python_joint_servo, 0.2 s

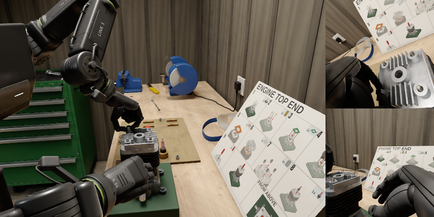R joints 35 55 -47 106 119 -35 -15, 481 -99 175, -18 76 -62, 79 49 36, 11, tips 13 27 105, 18 51 105, 3 51 105, -10 52 102, -23 53 92. L joints 126 7 -129 122 86 -76 150, 425 66 188, 0 0 -100, -72 -69 0, 5, tips 15 -25 91, 16 -48 92, 5 -37 62, -8 -33 56, -18 -32 50. Torso joints 813. Base. Camera 625 -479 462, -18 92 -35, 98 18 -4
right.servo_j([0.615, 0.955, -0.820, 1.850, 2.069, -0.616, -0.266])
right.gripper.move(0.011)
right.move_thumb(0.013, 0.027, 0.105)
right.move_index(0.018, 0.051, 0.105)
right.move_middle(0.003, 0.051, 0.105)
right.move_ring(-0.010, 0.052, 0.102)
right.move_little(-0.023, 0.053, 0.092)
left.servo_j([2.206, 0.131, -2.257, 2.134, 1.498, -1.328, 2.610])
left.gripper.move(0.005)
left.move_thumb(0.015, -0.025, 0.091)
left.move_index(0.016, -0.048, 0.092)
left.move_middle(0.005, -0.037, 0.062)
left.move_ring(-0.008, -0.033, 0.056)
left.move_little(-0.018, -0.032, 0.050)
torso.move(0.813)
base.move(0.000, 0.000, 0.000)

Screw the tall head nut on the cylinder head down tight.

right.servo_j([0.614, 0.956, -0.820, 1.851, 2.070, -0.616, -0.267])
right.move_index(0.018, 0.051, 0.106)
right.move_ring(-0.010, 0.051, 0.102)
right.move_little(-0.023, 0.054, 0.092)
left.servo_j([2.215, 0.149, -2.262, 2.165, 1.444, -1.301, 2.569])
left.gripper.move(0.003)
left.move_thumb(0.015, -0.025, 0.090)
left.move_index(0.016, -0.045, 0.091)
left.move_middle(0.005, -0.037, 0.061)
left.move_ring(-0.008, -0.034, 0.055)
left.move_little(-0.017, -0.032, 0.050)
